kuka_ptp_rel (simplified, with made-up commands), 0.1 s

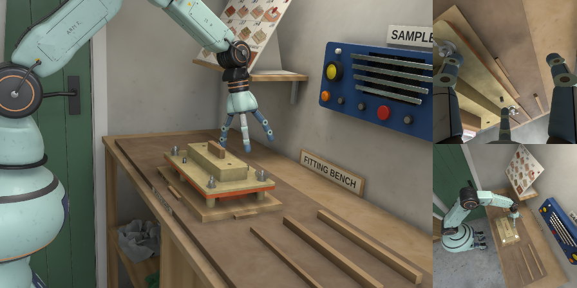R joints 0 32 89 -17 45 69, 574 -58 132, 14 -22 -97, 51 -82 25, 142, tips 0 -82 147, 71 41 147, -71 41 147. Torso joints 291. Base. Camera -25 -1071 475, 43 86 -29, 90 -43 6

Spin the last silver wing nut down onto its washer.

PTP_REL {A1 -0.45, A2 -0.93, A3 1.78, A4 -0.42, A5 -0.68, A6 0.91}
